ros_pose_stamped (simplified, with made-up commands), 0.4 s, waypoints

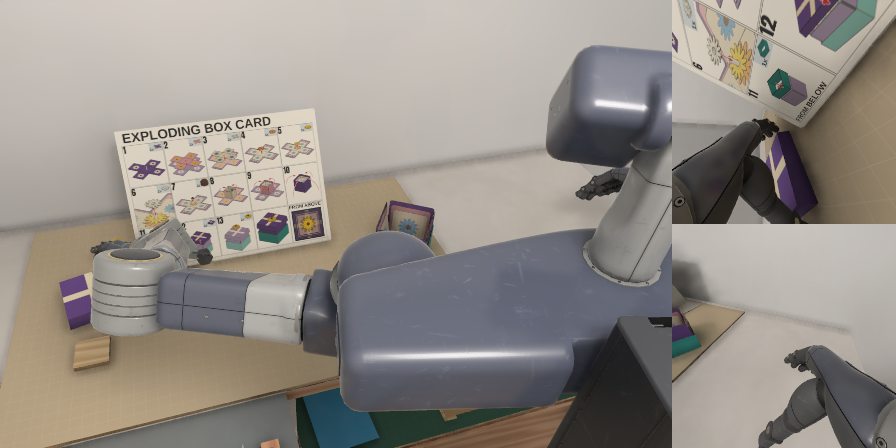R 534 -313 143, -9 49 -87, 99 17 0, 96, tips 15 -13 123, 21 106 124, 4 107 125, -13 107 121, -28 104 102. L 443 695 29, -23 54 -81, -89 -45 -5, 96, tips 15 26 114, 21 -120 115, 4 -120 116, -12 -121 112, -28 -117 92. Camera -315 293 816, 77 -4 -64, -4 -100 2
right_pose: {position: {x: 0.5343, y: -0.3131, z: 0.1428}, orientation: {x: -0.622, y: -0.739, z: -0.165, w: 0.199}}
right_gripper: {position: 0.0960}
right_thumb: {thumb_x: 0.0147, thumb_y: -0.0125, thumb_z: 0.1229}
right_index: {index_x: 0.0213, index_y: 0.1059, index_z: 0.1241}
right_middle: {middle_x: 0.0040, middle_y: 0.1068, middle_z: 0.1250}
right_ring: {ring_x: -0.0126, ring_y: 0.1070, ring_z: 0.1213}
right_little: {little_x: -0.0280, little_y: 0.1044, little_z: 0.1021}
left_pose: {position: {x: 0.4427, y: 0.6954, z: 0.0291}, orientation: {x: -0.814, y: 0.491, z: 0.250, w: 0.184}}
left_gripper: {position: 0.0960}
left_thumb: {thumb_x: 0.0152, thumb_y: 0.0262, thumb_z: 0.1144}
left_index: {index_x: 0.0210, index_y: -0.1198, index_z: 0.1154}
left_middle: {middle_x: 0.0037, middle_y: -0.1202, middle_z: 0.1163}
left_ring: {ring_x: -0.0124, ring_y: -0.1210, ring_z: 0.1124}
left_little: {little_x: -0.0282, little_y: -0.1173, little_z: 0.0921}

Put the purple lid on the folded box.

right_pose: {position: {x: 0.5343, y: -0.3130, z: 0.1428}, orientation: {x: -0.622, y: -0.739, z: -0.166, w: 0.199}}
right_thumb: {thumb_x: 0.0148, thumb_y: -0.0126, thumb_z: 0.1230}
right_index: {index_x: 0.0212, index_y: 0.1058, index_z: 0.1241}
right_middle: {middle_x: 0.0040, middle_y: 0.1063, middle_z: 0.1247}
right_ring: {ring_x: -0.0126, ring_y: 0.1068, ring_z: 0.1214}
right_little: {little_x: -0.0280, little_y: 0.1043, little_z: 0.1022}
left_pose: {position: {x: 0.4419, y: 0.6969, z: 0.0284}, orientation: {x: -0.818, y: 0.494, z: 0.239, w: 0.173}}
left_thumb: {thumb_x: 0.0147, thumb_y: 0.0269, thumb_z: 0.1140}
left_index: {index_x: 0.0212, index_y: -0.1204, index_z: 0.1150}
left_middle: {middle_x: 0.0040, middle_y: -0.1197, middle_z: 0.1164}
left_ring: {ring_x: -0.0123, ring_y: -0.1219, ring_z: 0.1120}
left_little: {little_x: -0.0278, little_y: -0.1176, little_z: 0.0921}
